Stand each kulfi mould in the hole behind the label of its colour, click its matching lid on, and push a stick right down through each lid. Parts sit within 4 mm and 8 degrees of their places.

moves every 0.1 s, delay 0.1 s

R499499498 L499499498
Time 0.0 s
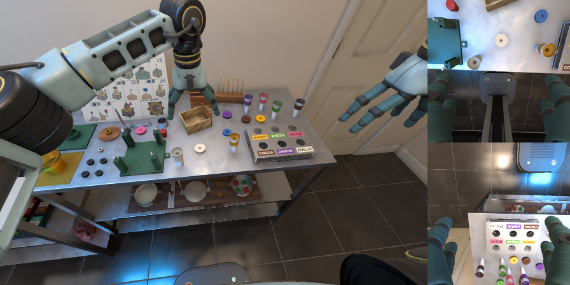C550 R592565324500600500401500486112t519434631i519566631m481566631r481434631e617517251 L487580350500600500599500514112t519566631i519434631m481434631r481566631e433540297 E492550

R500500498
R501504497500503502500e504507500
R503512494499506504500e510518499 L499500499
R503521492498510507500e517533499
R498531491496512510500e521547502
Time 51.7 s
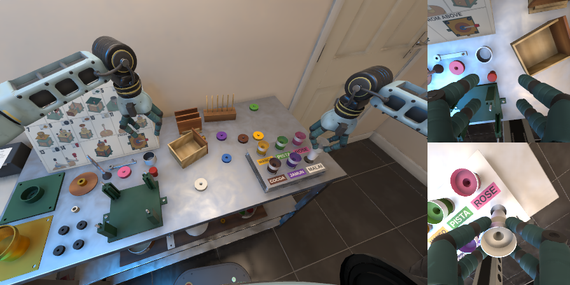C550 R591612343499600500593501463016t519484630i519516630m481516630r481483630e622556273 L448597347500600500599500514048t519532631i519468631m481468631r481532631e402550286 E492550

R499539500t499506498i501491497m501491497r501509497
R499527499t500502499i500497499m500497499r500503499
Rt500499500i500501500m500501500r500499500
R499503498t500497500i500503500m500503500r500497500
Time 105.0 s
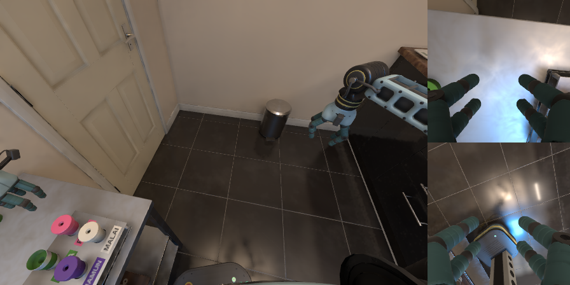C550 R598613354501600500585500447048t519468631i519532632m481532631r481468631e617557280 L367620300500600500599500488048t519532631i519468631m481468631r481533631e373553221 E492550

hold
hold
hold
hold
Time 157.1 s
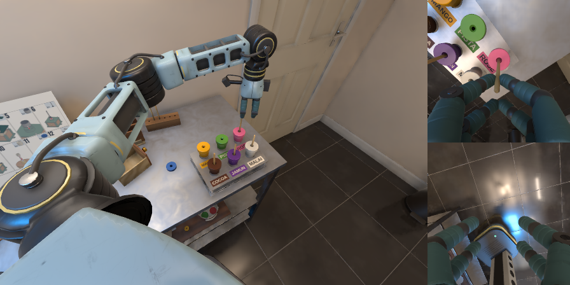C550 R654612254501600500525500403048t519468631i519532632m481532631r481468631e617557186 L531599367503600498517501598002t519507632i519490632m481494631r481506631e458554341 E536550

L498534499
L498530499t500496499i500508497m500504498r500496498e501508500
L499520499t500499499i500503499m500501499r500499499
L499511500t500501500i500499500m500499500r500501500
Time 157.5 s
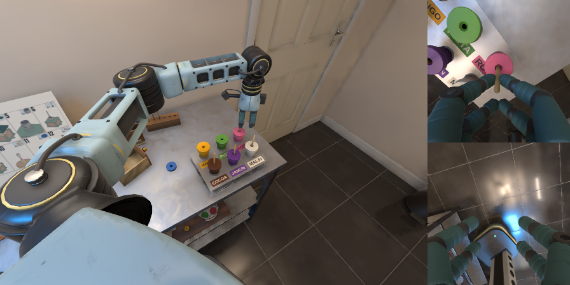C550 R654612254501600500525500403048t519468631i519532632m481532631r481468631e617557186 L531611367503600498517501598002t519508632i519490632m481494631r481506631e457558341 E536550

Lt500503500i500497500m500497500r500503500
Lt500505500i500495500m500495500r500505500
Lt500508499i500493499m500493500r500507500
Lt500505499i500497499
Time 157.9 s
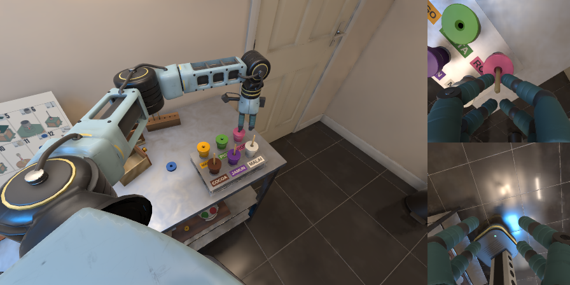C550 R654613254501600500525500403048t519468631i519532632m481532631r481468631e617557186 L531612367503600498517501598009t519511632i519486632m481490631r481510631e457559341 E536550

hold
hold
Li500501500r500501500
hold
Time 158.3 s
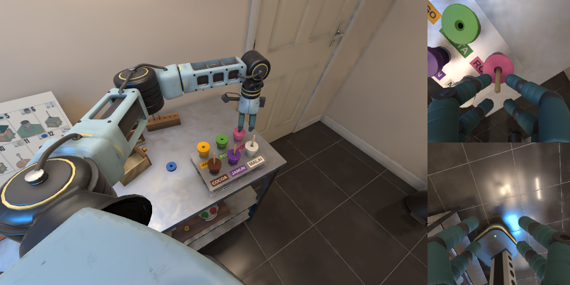C550 R654613254501600500525500403048t519468631i519532632m481532631r481468631e617557186 L531612367503600498517501599016t519515631i519484631m481485631r481514631e457559341 E536550

hold
L498500500
hold
hold
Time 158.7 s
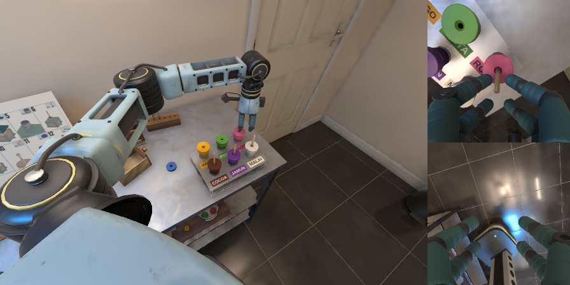C550 R654613254501600500525500403048t519468631i519532632m481532631r481468631e617557186 L531612367503600498517501598015t519515631i519484631m481485631r481515631e457559341 E536550

L498499499
hold
hold
hold
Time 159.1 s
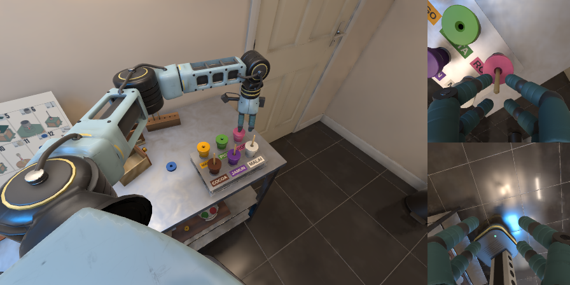C550 R654613254501600500525500403048t519468631i519532632m481532631r481468631e617557186 L531612367503600498517501599015t519515631i519484631m481485631r481515631e457559341 E536550

hold
L499485500
L498471500
L493464502
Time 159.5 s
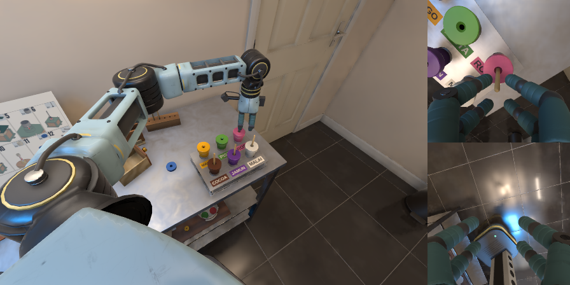C550 R654613254501600500525500403048t519468631i519532632m481532631r481468631e617557186 L531610367503600498517501599015t519515631i519484631m481485631r481515631e457558341 E536550

L485468504
L469479510
L455488516
L443495521500500501500
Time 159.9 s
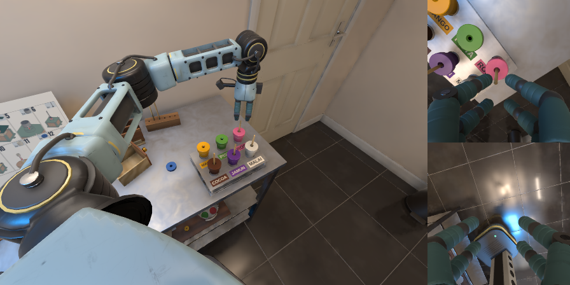C550 R654613254501600500525500403048t519468631i519532632m481532631r481468631e617557186 L524600370503600499517501599015t519515631i519484631m481485631r481515631e454554341 E536550

L439498523
L437500523
L437501523500500501500
L437501522
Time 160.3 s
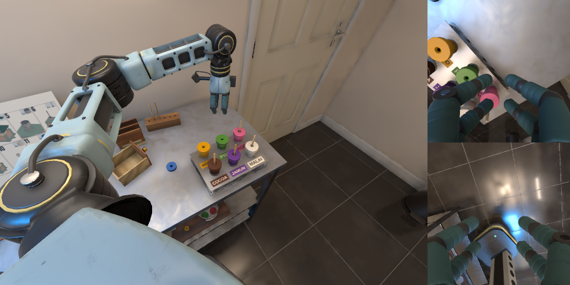C550 R654612254501600500525500403048t519468631i519532632m481532631r481468631e618557186 L505600378503600498517501599015t519515631i519484631m481485631r481515631e440554339 E536550

L437500523
L437500523501500501500
L438500523
L438500522501500502500
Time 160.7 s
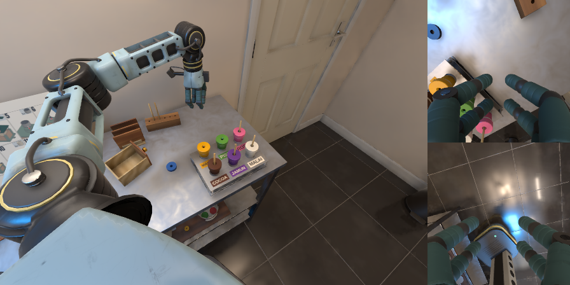C550 R654612254501600500525500403048t519468631i519532632m481532631r481468631e618557186 L483600386502600499517501598015t519515631i519484631m481485631r481515631e428554335 E536550

L438500522
L437500522
L438500522
L440502522
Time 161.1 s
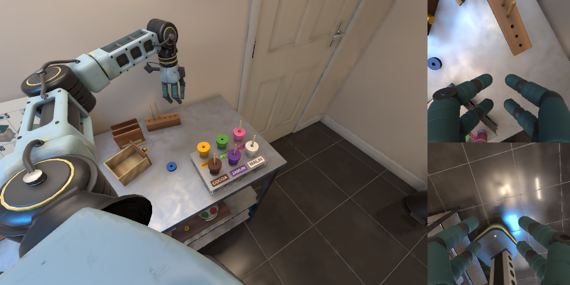C550 R654612254501600500525500403048t519468631i519532632m481532631r481468631e618557186 L462600394501600499517501598015t519515631i519484631m481485631r481515631e420554331 E536550

L444504520501500501500
L457510515
L472515509
L487514504
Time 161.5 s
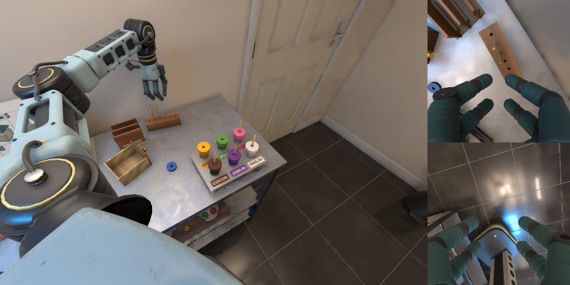C550 R654612254501600500525499403048t519468631i519532632m481532631r481468631e618557186 L445602401501600499517501598015t519515631i519484631m481485631r481515631e418554329 E536550

hold
hold
hold
hold
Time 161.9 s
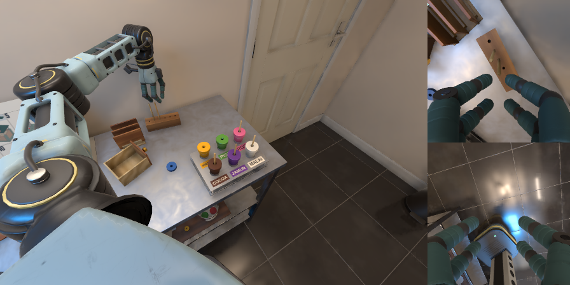C550 R654612254501600500525499403048t519468631i519532632m481532631r481468631e618557186 L442605402501600500517500598015t519515631i519484631m481485631r481515631e417555329 E536550

hold
hold
L501499499
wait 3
L500510498500500501500
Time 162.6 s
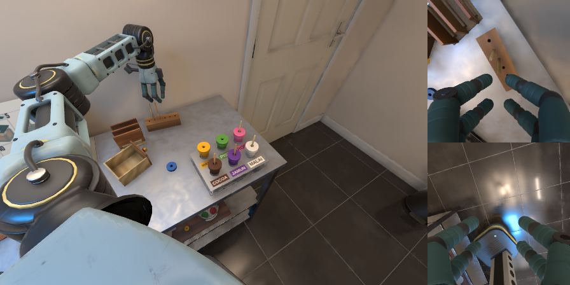C550 R654612254501600500525499403048t519468631i519532632m481532631r481468631e618557186 L443605402500600500517500598015t519515631i519484631m481485631r481515631e417555329 E536550

L501521498
L501530498
L500530499
L499522499
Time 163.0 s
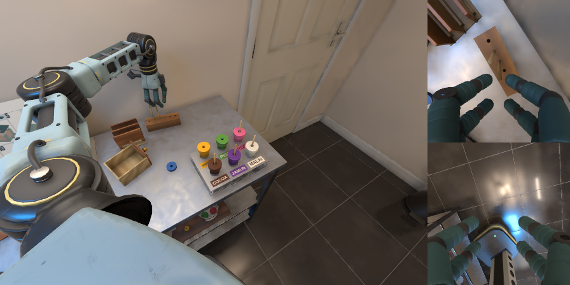C550 R654612254501600500525499403048t519468631i519532632m481532631r481468631e618557186 L443612401499600499517501598015t519515631i519484631m481485631r481515631e418556329 E536550

L499513499t500496500i500505500m500504500r500496500
hold
L500502499t500496500i500505500m500504500r500496500
Lt500496500i500505500m500504500r500496500
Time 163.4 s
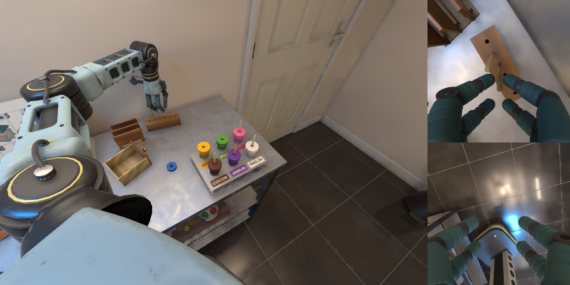C550 R654612254501600500525499403048t519468631i519532632m481532631r481468631e618557186 L443617401500600500517501598008t519512631i519488631m481488631r481512631e418557329 E536550

Lt500496500i500505500m500504500r500496500
Lt500496500i500506500m500504500r500496500
Lt500501500i500500499m500504500r500496500
Lt500499500i500503499m500501500r500499500
Lt500497499i500505498m500502499r500498499
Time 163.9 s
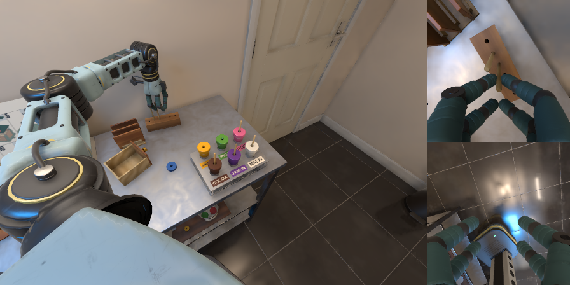C550 R654612254501600500525499403048t519468631i519532632m481532631r481468631e618557186 L443617401499600500517500598004t519510631i519490632m481493631r481507631e418557329 E536550

L499491499t500494498i500508497m500504498r500496498
L499476499i500508497m500505498r500495498
L503462497t500494498i500509497m500505498r500495498
L509455493
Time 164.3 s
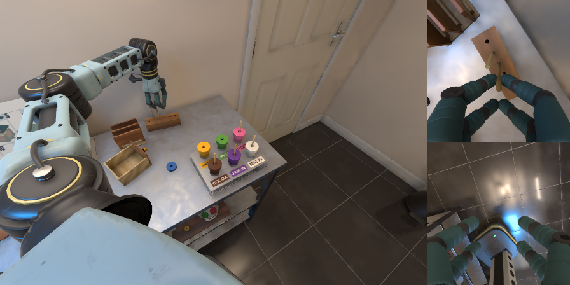C550 R654612254501600500525499403048t519468631i519532632m481532631r481468631e618557186 L443613401500600500517500598002t519509631i519491632m481494631r481507631e418557329 E536550

L521457486
Re501500502 L534464477e498490499
L546473470500500500500
L553481466
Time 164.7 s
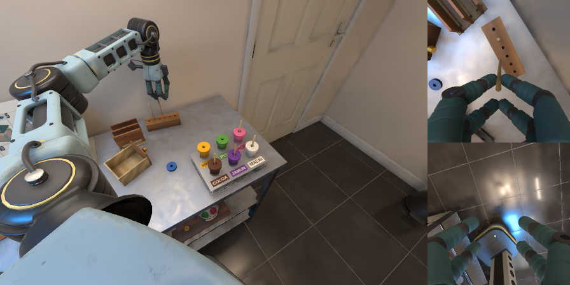C550 R654612254501600500525499403048t519468631i519532632m481532631r481468631e618557186 L451600397499600500517500598002t519509631i519491632m481494631r481506631e417554329 E536550

L555486464
L556488464
L556488463
L557488464
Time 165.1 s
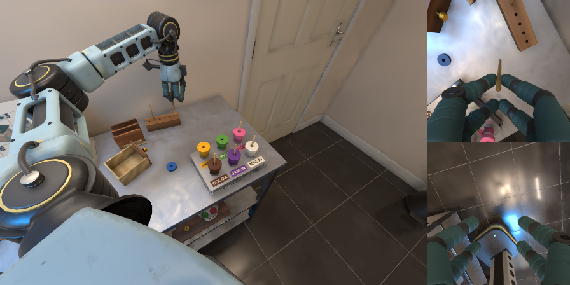C550 R654613254501600500525499403048t519468631i519532632m481532631r481468631e618557186 L469594385499600501517499598002t519509631i519491632m481494631r481506631e417553329 E536550

L557489463
L557489463e527496513
L557489463e529495514
L557488464
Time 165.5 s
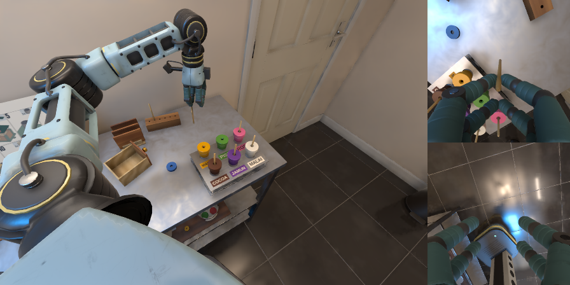C550 R654613254501600500525499403048t519468631i519532632m481532631r481468631e618557186 L489590373499600501517499598002t519509631i519491632m481494631r481506631e424552333 E536550

L556489465500500499500
L553492466
L544498471
L530508479
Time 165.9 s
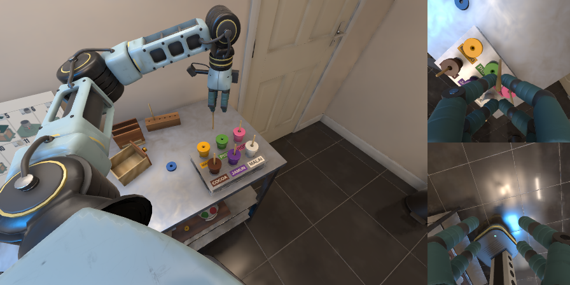C550 R654612254501600500525499403048t519468631i519532632m481532631r481468631e618557186 L507587361499600501517499598002t519509631i519491632m481494631r481506631e435550338 E536550

L517512488
hold
L501504498
L499501499500500500500
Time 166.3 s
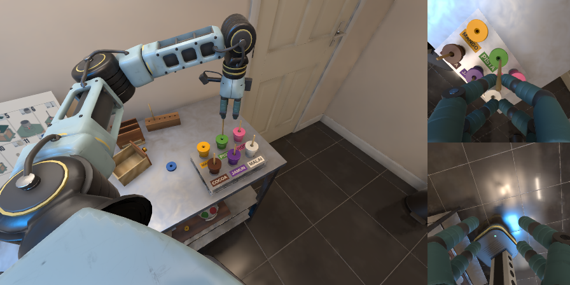C550 R654612254501600500525500403048t519468631i519532632m481532631r481468631e617557186 L514590357500600501517499599002t519509631i519491632m481494631r481506631e441551339 E536550

hold
hold
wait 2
L498500500
L497500500
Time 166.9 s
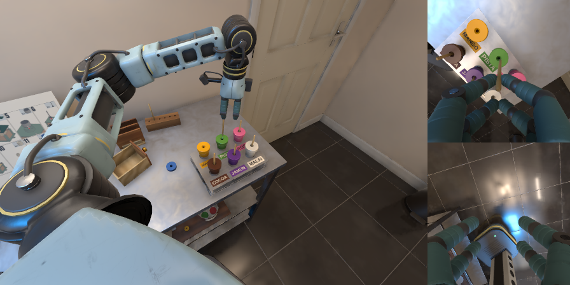C550 R654612254501600500525500403048t519468631i519532632m481532631r481468631e618557186 L514590357499600501517499599002t519509631i519491632m481494631r481506631e441551339 E536550

hold
hold
hold
L499509500498500500500
L500518500496500500500
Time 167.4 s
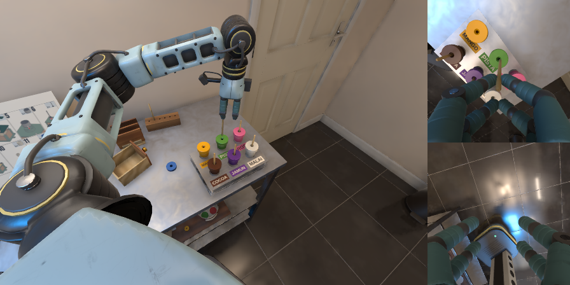C550 R654612254501600500525500403048t519468631i519532632m481532631r481468631e618557186 L514590357499600501517499598002t519509631i519491632m481494631r481506631e441551339 E536550

L500528500
L499532500
L498535500
L498535499500500500500
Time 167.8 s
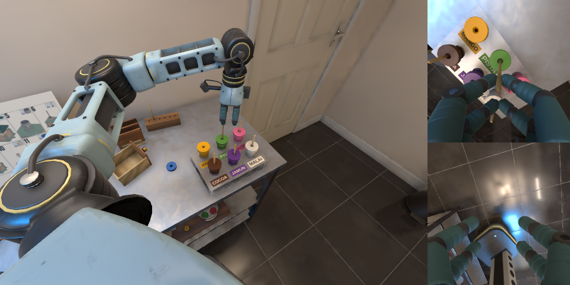C550 R654612254501600500525500403048t519468631i519532632m481532631r481468631e617557186 L514598358499600497517503598002t519509631i519491632m481494631r481506631e441554339 E536550

L499533499
L499529499t500496498i500507497m500504498r500496498
L499520499t500499499i500502499m500501499r500499499
Lt500501500i500499500m500499500r500501500
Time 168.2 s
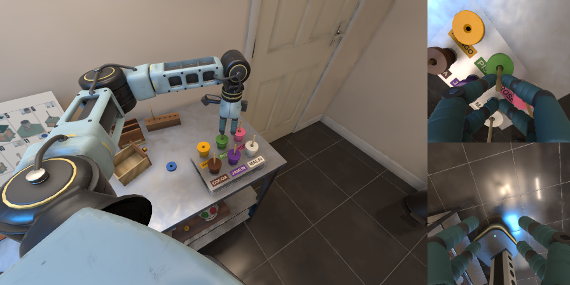C550 R654612254501600500525500403048t519468631i519532632m481532631r481468631e618557186 L514610358499600497517503598002t519509631i519491632m481494631r481506631e440558339 E536550

L499503499t500503500i500497500m500497500r500503500
Lt500505500i500495500m500495500r500505500
Lt500506500i500493499m500493500r500507500
Lt500504500i500495499
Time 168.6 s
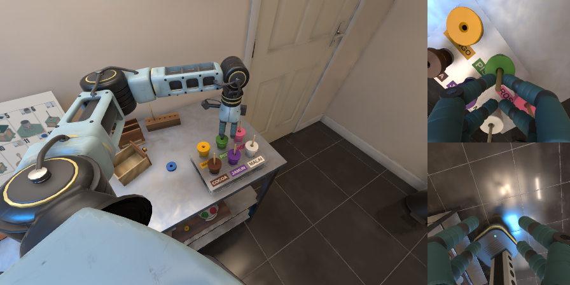C550 R654612254501600500525500403048t519468631i519532632m481532631r481468631e618557186 L514612358499600497517503598007t519512631i519489632m481491631r481509631e440559339 E536550

Lt500501500i500498499
hold
L499491500
L499476500
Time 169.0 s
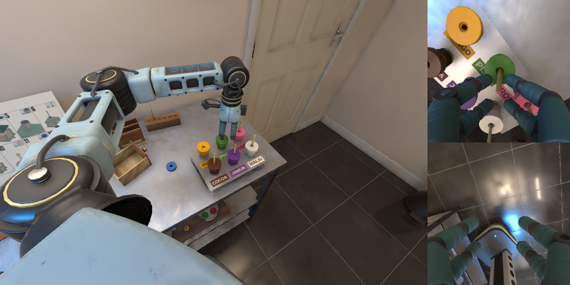C550 R654612254501600500525500403048t519468631i519532632m481532631r481468631e618557186 L514612357499600497517503598015t519515631i519484631m481486631r481515631e440559339 E536550

L495466502
L488465505e495485500
L475472512
L459482521
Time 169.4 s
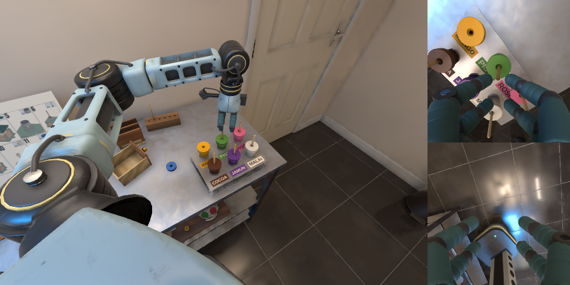C550 R654612254501600500525500403048t519468631i519532632m481532631r481468631e617557186 L512602359499600497517503598015t519515631i519485631m481485631r481515631e439556339 E536550

L447490527501500500500
L439495531
L437496532
L437497533
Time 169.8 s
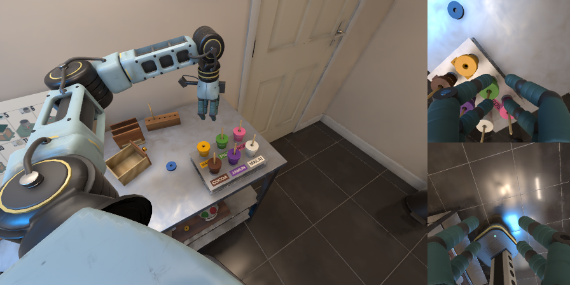C550 R654612254501600500525500403048t519468631i519532632m481532631r481468631e618557186 L495598368500600498517502598015t519515631i519485631m481485631r481515631e429553335 E536550

L438497533501500500500
L438497532
L438496532
L438496532
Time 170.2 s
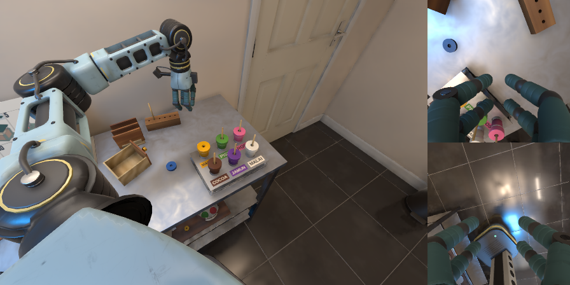C550 R654612254501600500525500403048t519468631i519532632m481532631r481468631e618557186 L474597380500600498517502598015t519515631i519485631m481485631r481515631e418553330 E536550

L438497532
L438498532
L439501532502500500500
L443507530
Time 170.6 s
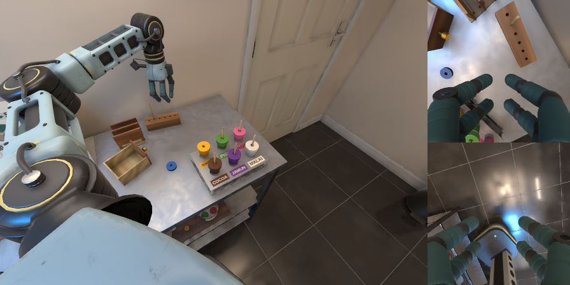C550 R654612254501600500525500403048t519468631i519532632m481532631r481468631e618557186 L453596391500600498517502598015t519515631i519485631m481485631r481515631e414553327 E536550

L453515524e500500501
L468524516e501501501
L483524508
L494516503
